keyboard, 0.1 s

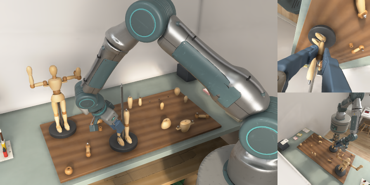R -91 736 969, 35 84 41, -73 -3 69, 18. Camera 844, 0 51 86, 100 0 0

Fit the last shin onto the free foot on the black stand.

> d1 f1 w3 x4
